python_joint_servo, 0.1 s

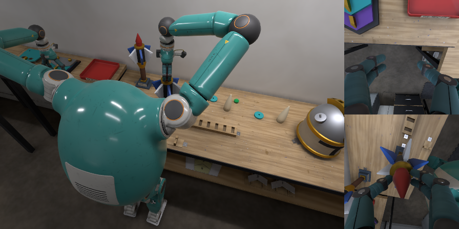R joints 136 61 -101 121 -56 71 58, 339 -88 319, -2 3 -100, -94 -34 1, 37, tips 0 -27 145, 12 26 146, -12 26 146. L joints 87 115 -94 100 -74 71 -89, 333 574 197, 1 0 -100, 0 -100 0, 68, tips 0 43 146, 12 -42 147, -12 -42 147. Torso joints 471. Base. Camera -388 -339 948, 61 19 -77, 29 -96 0
right.servo_j([2.369, 1.064, -1.754, 2.117, -0.981, 1.245, 1.006])
right.gripper.move(0.037)
right.move_thumb(0.000, -0.027, 0.145)
right.move_index(0.012, 0.026, 0.146)
right.move_middle(-0.012, 0.026, 0.146)
left.servo_j([1.521, 2.006, -1.632, 1.747, -1.287, 1.243, -1.560])
left.gripper.move(0.068)
left.move_thumb(0.000, 0.043, 0.146)
left.move_index(0.012, -0.042, 0.147)
left.move_middle(-0.012, -0.042, 0.147)
torso.move(0.471)
base.move(0.000, 0.000, 0.000)

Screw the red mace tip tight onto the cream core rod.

right.servo_j([2.283, 1.063, -1.651, 2.103, -1.004, 1.314, 0.556])
right.move_thumb(0.000, -0.028, 0.145)
left.servo_j([1.522, 2.007, -1.632, 1.748, -1.287, 1.244, -1.560])
